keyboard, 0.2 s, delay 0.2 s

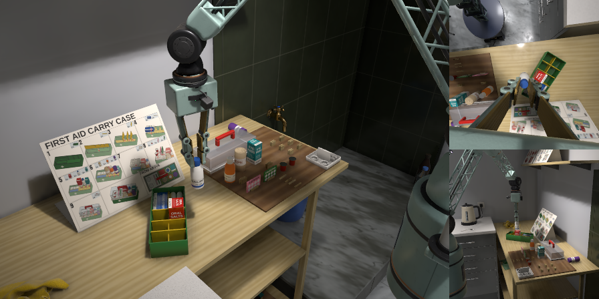R -87 599 936, 1 100 2, -87 2 -48, 23. Camera 847, 0 52 85, 100 0 0

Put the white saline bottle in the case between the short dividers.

> a18 f8 s27 e4 x9
